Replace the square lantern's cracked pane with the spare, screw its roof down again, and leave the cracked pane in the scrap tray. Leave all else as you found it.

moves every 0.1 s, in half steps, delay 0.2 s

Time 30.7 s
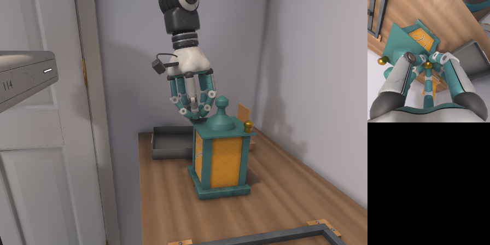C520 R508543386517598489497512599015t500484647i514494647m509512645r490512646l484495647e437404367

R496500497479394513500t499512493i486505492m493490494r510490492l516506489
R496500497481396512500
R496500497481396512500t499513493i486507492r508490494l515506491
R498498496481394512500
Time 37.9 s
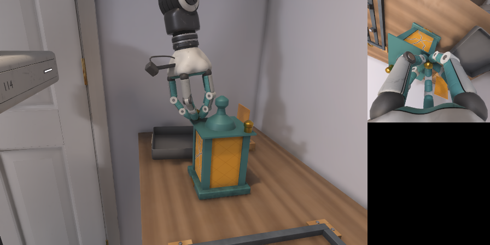C520 R508543386518598489523507597015t500484646i515493646m509512646r491511645l486496647e437404367

R494496497479396513500t499511494i488506492m493488492l516506490
R494496497479396513500
R494496497480396515500
R493496495482394514500i486508491m493489493r509492494l515505491
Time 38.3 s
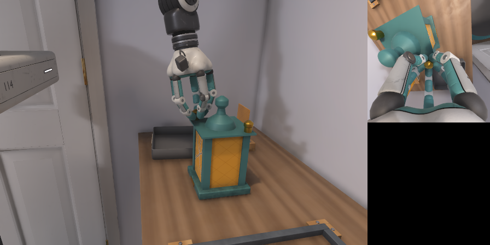C520 R508543387518598488448519583014t500483647i516492647m510511646r492511645l486496646e437404367

R493496495481394512500
R495496495481396512500
R495496495479396513500m492488492r508492494l515503491
R495494495479396513500
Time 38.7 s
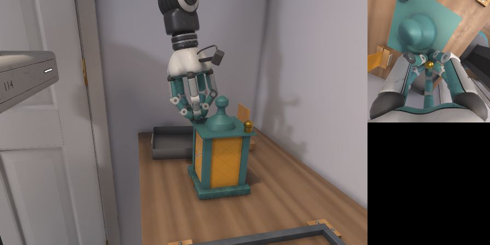C520 R508544387517598489404519519014t500483647i516493647m510512646r492511645l487496646e437404367

R496494497483412510500t500507497i491504495m495492496r505495497l509502496
R498494496491450505500t500501499i498501499m499498499r501499499l501501499
Rt500499500i500499500m500500499r500501500l499500500
Rt500499500i501499500m501500499l499500500
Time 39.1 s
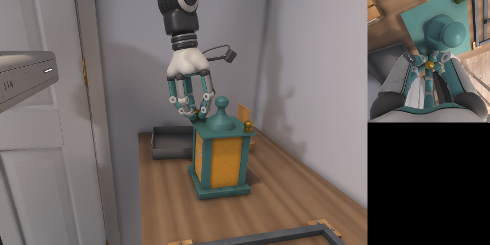C520 R507544387517598488414509450016t500483647i517493647m510513647r492512645l487496646e437404367

Rr500501499
Rt500499499i501500499m501500499l499500499
Rt500496499i503499499m503503499r498503499l497499499
Rm503503500l496499499
R498498498506526497500t500498500i503499500m502502500l497499500
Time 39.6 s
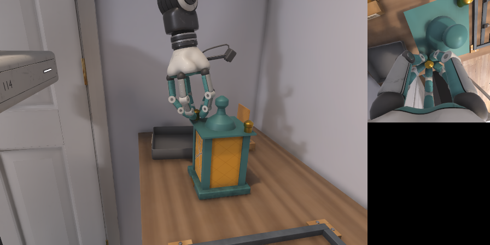C520 R507543386517598488414509450019t500481647i518492647m511514646r491513645l484496646e437404367

R498498498513568492500i501501500r499502501l497499500
R500498496517596488500m500501501r499502502l498499501
R500500496519604488500r498502502
R498500498519604488500i500501500l499499501
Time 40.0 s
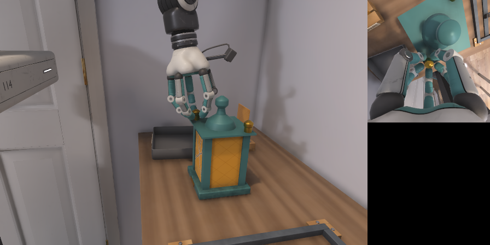C520 R507543386517598488405513471025t500478646i521491647m513517646r489516645l481495645e437404367

R498498498519604488500
R498498498519604488500
R498498496519604488500
R498498496519604488500
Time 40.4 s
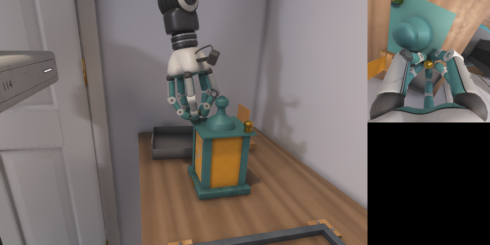C520 R507543386517598488414521547027t500478646i521493647m513518647r487517646l479494646e437404367

R498498496519606488500
R498498498519606488500
R500500498519604488500
R500500498519604488500
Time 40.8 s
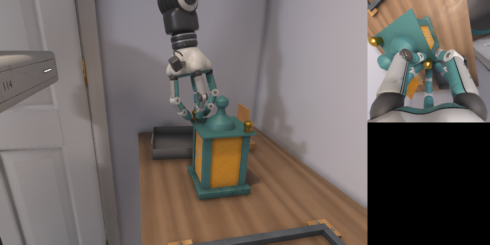C520 R507543386517598488475516596027t500478646i521493647m513518647r487517646l479494646e437404367

R498498496519604488500
R498498496519604488500
R498498498519604488500
R498498498519604488500
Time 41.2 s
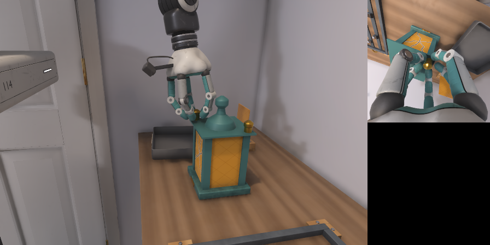C520 R507544386517598488551502586027t500478646i521493647m513518647r487517646l479494646e437404367

R498498498519604488500
R500498496519604488500
R500500496519604488500
R498500496519604488500
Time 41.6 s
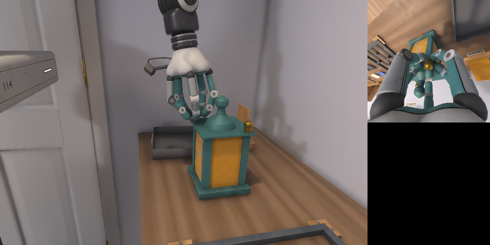C520 R507543386517598488596486525027t500478646i521493647m513518647r487517646l479494646e437404367

R498498498519604488500
R498498498518604486500
R498498498518604486500t500503500i497501500m497497499r502498500l503501500
R498498496519604488500t500504500i495502500m496496499r503496500l504501500
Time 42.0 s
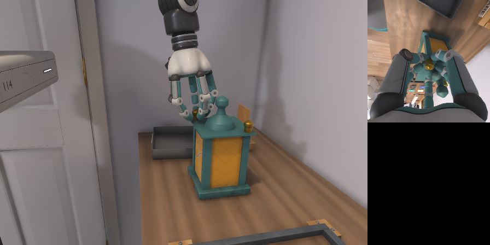C520 R507544386517598488584480449027t500478646i521493647m513518647r487517646l479494646e438404367

R498498496515584490500t500504500m497496500l505501500
R498498496507544495500t500504500i495502500m500501500r503496500l505501500
R498498498t500504500i495502500m500501500r503496500l505501500
Rt500504500i500500499r502498500l505502500
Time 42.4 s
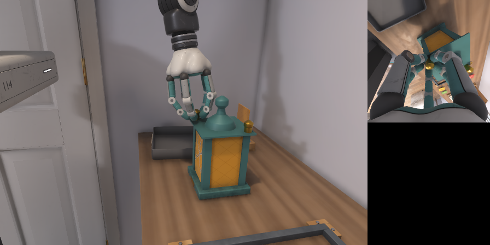C520 R507544386517598488523484404020t500482646i517494647m511515647r490514647l483494647e437404367

Rt500504500i500500499r500500499l505502500
R498498498498480502500t500499500l503501500
R500498498491440507500t500503498i490503496m496494497r505493496l505502496
R500498496483410510500t500507496i486505493m493490494r508488493l510503493
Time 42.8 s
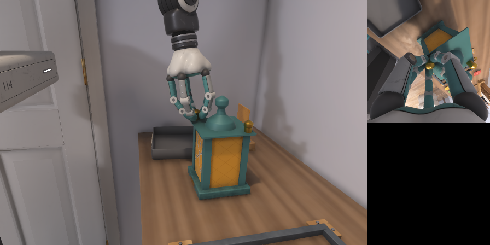C520 R507544386517598488523484404018t500486647i518494647m512516647r490514647l487496648e437404367

R500498498481398512500t500508496i485505493m492488493r509487493l512504492
R498498498483396512500t500509495i485505492m492488493r511487491l514506491
R498496498483396512500t500509495i485505492m493487492r512487490
R498496498481396512500r513487490l514507490
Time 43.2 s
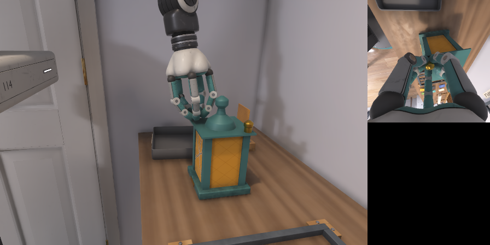C520 R507544386517598488571479433015t500487646i515495646m509515646r489512647l488495646e438404367

R498496500481394512500i486504492
R498496500481394512500m494487493l514507491
R498496500481396512500
R498494500481396512500
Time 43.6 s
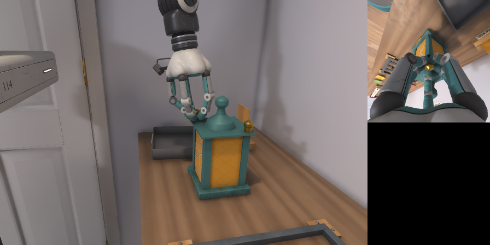C520 R507544386517598488598483506014t500487645i513496646m508515646r489512647l488495647e438404367

R498494500481396512500i488502494m496489494r514487489
R498494500481396512500
R496494500481396510500
R496494500481396510500t499509495m496492496l515508490
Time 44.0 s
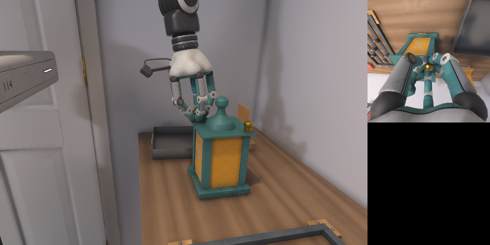C520 R508544386517598489567497575013t500487646i512496645m508513645r489511647l487495647e438404367

R496494500481396512500
R496494500481396512500t499510494m497494497l516508489
R494494499481394510500
R494494499481394510500t499511493r511489491l517509488
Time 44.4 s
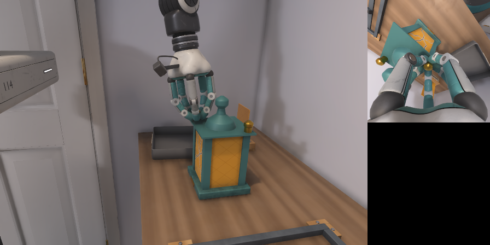C520 R508544386517598489495512599012t500486647i512495646m508512644r491511646l487495647e438404367

R494494499479396513500t499511493r510489492l517508488
R494494499479396513500t499512493i487504492m496495497
R494494497481396510500t499512493m496496498l516507489
R496496497481396510500t499511494i486505492m494495497
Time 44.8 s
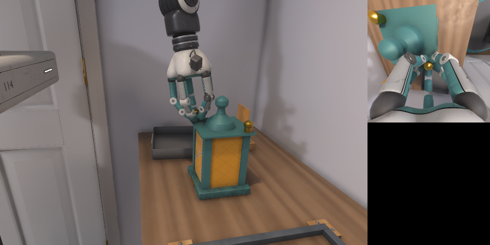C520 R508544386517598489426520564012t500485647i513494647m509511644r491510645l488495647e438404367

R496496497481396512500t499511494m494495496r508489493l515505491
R496496497481396512500t499510494i486505491m493494495r508488492l515503491
R497496494483408510500t499510494
R498492496491448507500t499510494
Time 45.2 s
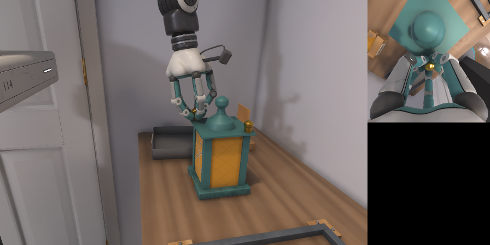C520 R508544387517598489402516491012t500487646i514494647m510513646r492511645l489497645e437404367

R498486496496484502500t499510494l514502492
R497484494t499510495
R498486496500500500500t499510495l515502491
R498492498t499510495
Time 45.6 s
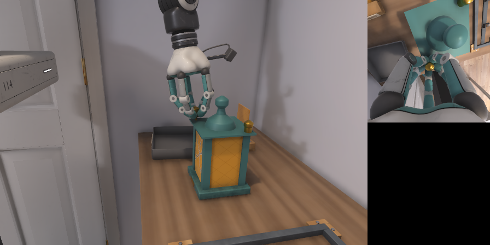C520 R507542386517598488414509450012t500487645i513494646m509513646r492510645l489496646e436403367

Rt499510494
Rt499510494
Rt499510494
Rt499510494l515501491
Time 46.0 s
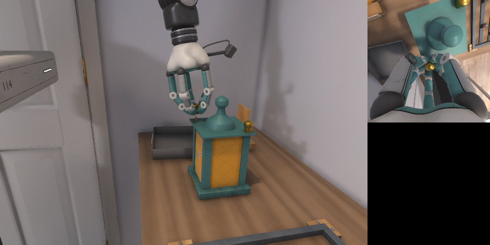C520 R507541386517598488414509450012t500487646i514494646m509513646r492510645l489496646e435403366

Rt499510494i486505492
Rt498510494
Rt498510494
R498492500502506500500t498510494i485505491m493494496
R497474510504522500500t498510494l515501491
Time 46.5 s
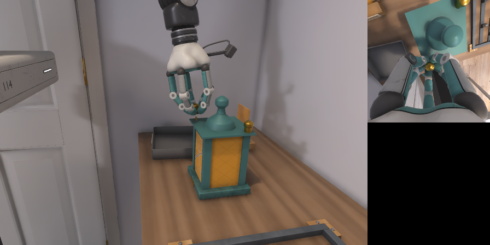C520 R507541386517598488414509450012t500487646i514495646m509513646r492510645l489496646e435403366

R507462523508542501500t498510494
R545470539511560507500t498510494
R584488548514570512500t498510494
R610500545514566514500t498510494l515500491
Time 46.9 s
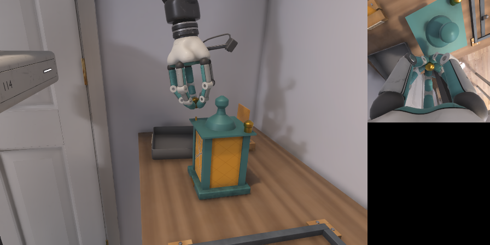C520 R509536390514598489405510470012t500487645i514495646m509513646r492510645l489496646e437403367

R619502532511556511500t498510494
R621504515511542505500t498510494
R618514506510532501500t498510494l514500492
R605540501508526499500t498510494m494493495
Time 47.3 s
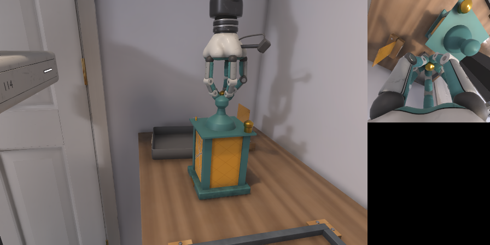C520 R529536399501600493401502512012t500487645i514495646m509513646r492510645l489496645e452413371

R583570502506520499500t498510494
R544598501504510498500t498510494
R514614498t498510494
R498618498t498510494m495494496
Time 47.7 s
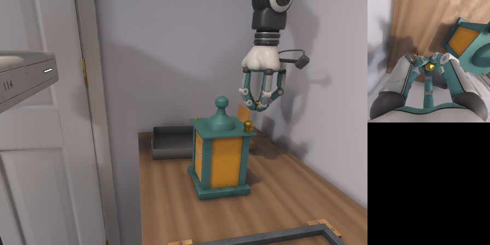C520 R552545400499600499405499533012t500487645i514495646m509513646r491510645l489495646e469430373

R498610498t498510494
R498588498t498510494
R498564496t498510494i484504491
R498540498t498510494
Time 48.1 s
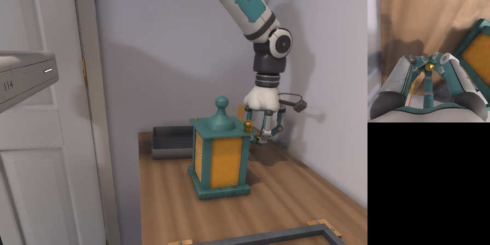C520 R554569400499600500406499534012t500487645i514495646m509513646r491510645l489495646e477444375

R498528498t498510494r509489492
R498522498t498510494
R498522496t499507496i489503494m497496497r506492495l509500495
R500510498t500502499i497501499m499499499r501498499l502500499
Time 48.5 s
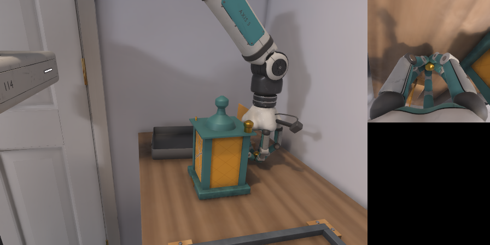C520 R554580400500600500406500534012t500487645i514495646m509513646r491510645l489495646e480451376

Rt500499500i501500500m500501500r499500500l499500500
R498500498
Rt500499500i501499500m501500500r500500499
Ri502499500m501501500r500501500l500499500
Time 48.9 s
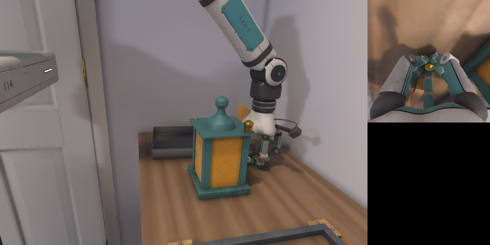C520 R554583400500600500406500534015t500486646i514495646m509514646r490511646l487495646e481453377

Rt500496500i504498501m503503500r498503500l497498500
Rt500491500i509497500m506507500r496508500l490496500
Rt500490500i510497500r495509500l488496500
Rt500492501i510497501r497507501
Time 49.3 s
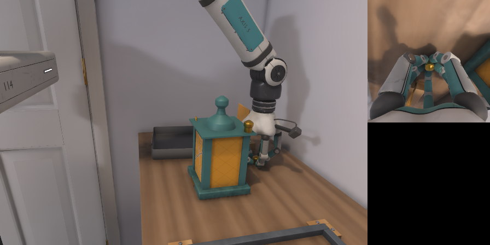C520 R554583400500600500406500534019t500483646i516494646m511516646r489512646l486495646e481453377

Rt500495501i508498501r499503501l496500501
R498490498t500496501m501502501r499502501l498500501
R498478498t500499500i501500500r500501500
R500468498t500505498i492503497m497495498r504495497l505502497
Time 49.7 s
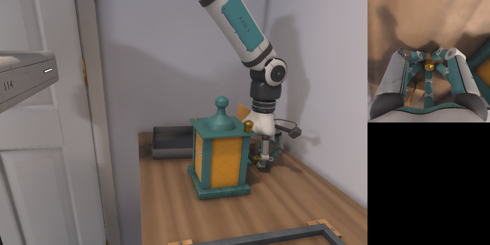C520 R554583400500600500406500534034t500475646i525491646m515521646r486519646l476492646e481453377

R500464498t500501500i500501500m500499500r500500501l500501500
R498460498t500501501i498501501m499498501r500500501l500500501
R498450498t500500501i499500500m499499500r500499500l501500500
R498430498t500499500i501500500m500501500r499500500l499500500
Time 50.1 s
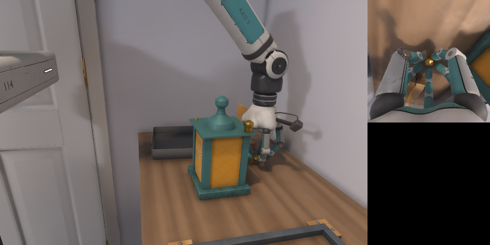C520 R554578400500600500406500534030t500476645i523492645m514519645r487518645l478493645e479449376

R500408496t500501500i498501500m499499500r500499500l501500500
R497396490500522502500t500502499i498501499m498498499r501499499l502501499
R492398483502550504500t500506498i493502497m495493497r505494497l507502497
R489414475502574504500t500501501i499500501m499499501r501500501l501500501
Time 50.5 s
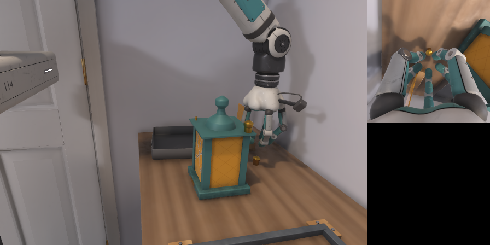C520 R554564400500600500406500534032t500475646i524492646m514520646r486518646l477493646e475440375

R488432469500590504500t500499500i500500501m500500501r500500501l499500500
R488442467501598506500t500503498i495501498m497496498r503496498l504501498
R488444467501600508500t500500501i500500501m501501500r499501500l499500501
R486444467499598508500t500500501r498502501
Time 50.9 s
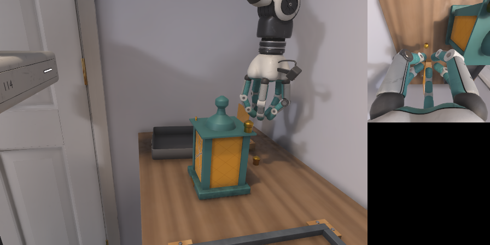C520 R552545396498600501434498575026t500478646i521493646m512517646r488516646l480493646e469429370

R486444467497598508500
R486444467497598508500
R486446467497598508500
R483450460497600510500
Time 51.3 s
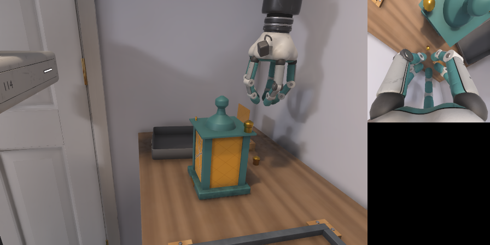C520 R549533389495600504502496600026t500479646i521493647m512517646r487517646l480493646e464423366

R480458450496598513500
R474472433496596517500
R468486419496592519500
R469494425496576517500
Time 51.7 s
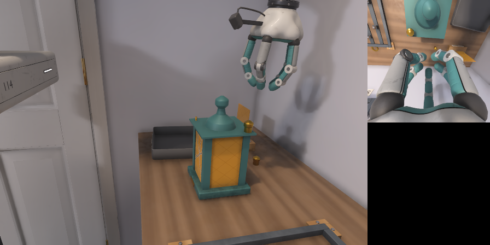C520 R545523381491599506569502573027t500479646i521493647m513518646r487518646l479493646e460417361

R475496441498556514500
R486498465499532508500
R494500487499512504500
hold
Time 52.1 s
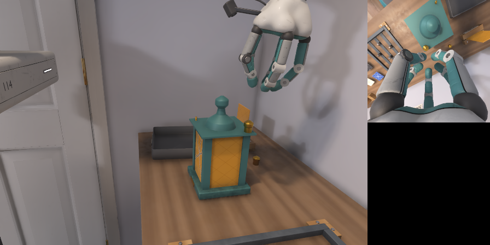C520 R539521365484598512597514521027t500479646i521493647m513518646r487518646l479493646e458415353

hold
hold
hold
hold
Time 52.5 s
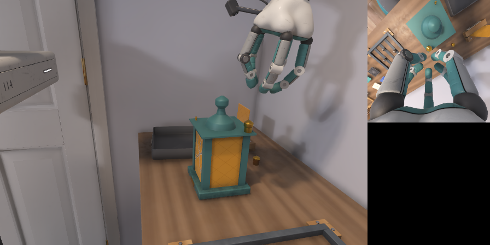C520 R539521365483598512597515519027t500479646i521493647m513518646r487518646l479493646e458415353

hold
hold
hold
R498498500
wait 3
R494522501
R490546503
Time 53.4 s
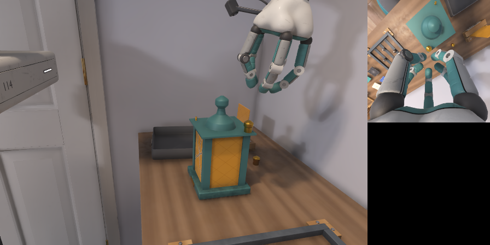C520 R539521365483598512597515519027t500479646i521493647m513518646r487518646l479493646e458415353

R489562507
R489564507
R489558505
R490546503t500501500i498501500m500500501r501499500l501500500
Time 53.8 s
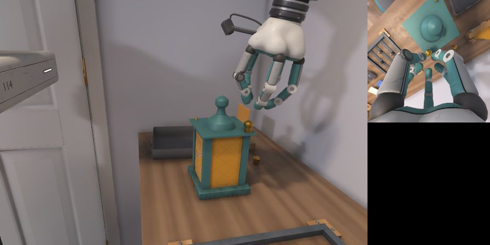C520 R537532366482598512597515519027t500479646i521493647m513518646r487518646l479493646e460417354

R490538503t500505500i495502500m498497501r503496500l504501500
R492532503
R494518501t500505500i494502500m497495500r503496500l505502500
Rt500505500i494502499m496495499r503496500l505502500
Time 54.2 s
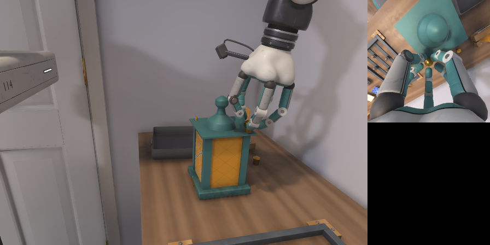C520 R535543368483598512597515519022t500482647i518495647m512516647r489515647l482494647e464421355

Rt500499500i499500500m496495500r503496500l505502500
Rt500502499i496501498m498497498r502497498l503501498
R500498498502492498500t500506496i490503494m494492494r506492494l509503494
R498498500507458495500t500511494i484505491m491488491r508489491l514504491
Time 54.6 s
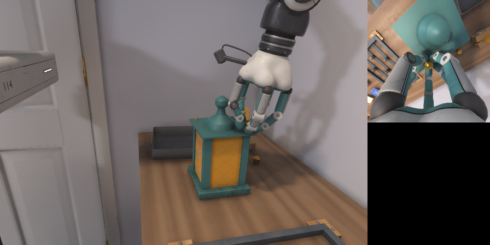C520 R535543368483598512597515519018t500483647i516495648m510514648r490513648l484495648e464421355

R498496498515420490500t500512494i483505490m491487491r509488491l515505491
R500496498519402488500
R500496498519398488500i485504491
R500496498519398488500t500510495
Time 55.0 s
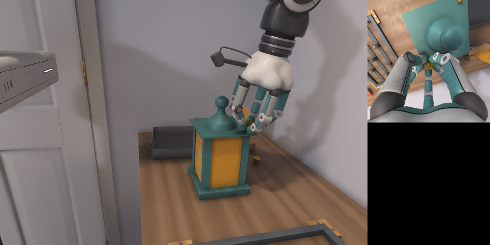C520 R535544368483598512582508556015t500485646i514496647m509513647r490512646l485495646e464421355

R500496500519398488500r510489491
R500494500518398486500
R500494500518398486500i484502492m493486491r511489492l512507493
R500494500519398488500
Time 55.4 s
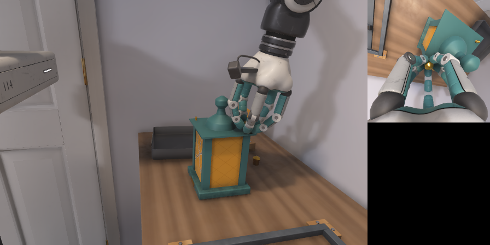C520 R535544368482598512521492597015t500485646i514497646m508513647r489512646l486494646e465421355

R500494500519398488500r512489491
R500494500519398488500
R498494500520398485500
R498494500521398487500i484503491m493485491r513489490l512508492
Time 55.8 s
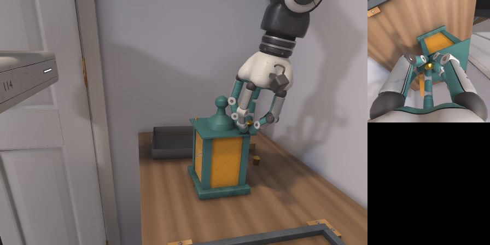C520 R535544367482598511440480577015t500486646i514496647m509513647r489512647l486494646e465421355

R498494500519406488500t500506496i488503493m495489493r510491492l509506494
R498494500511440493500t500502499i496501498m498496498r503497498l503502498
Rt500499500i501500500m499501500r499500500l500499500
R498494500502496500500i501500500m500501500
